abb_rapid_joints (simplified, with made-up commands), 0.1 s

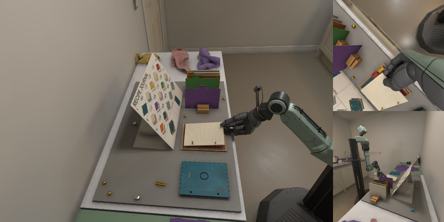R joints 69 1 124 7 -91 144, 308 -475 57, 72 -60 -34, -42 1 -91, 10, tips 19 42 148, 30 70 150, 8 72 149, -13 45 71. Torso joints 617. Base. Camera 875 8 817, -36 -65 -67, -83 55 -8
MoveAbsJ [68.8,1.0,124.5,7.3,-91.1,143.8], v10, fine, tool0;
g_MoveTo 9.8;
Set_thumb [19.3,42.2,148.2];
Set_index [30.0,70.1,150.1];
Set_middle [8.4,72.2,149.0];
Set_ring [-13.5,45.3,71.2];
Set_torso [617.2];
Set_base [0.0,0.0,0.0];

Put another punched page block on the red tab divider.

MoveAbsJ [69.9,0.9,126.4,7.7,-94.8,142.7], v80, fine, tool0;
g_MoveTo 8.5;
Set_thumb [19.4,41.7,148.3];
Set_index [30.0,69.7,150.0];
Set_middle [8.4,70.7,149.8];
Set_ring [-13.5,45.2,71.1];
Set_base [0.1,0.0,0.0];
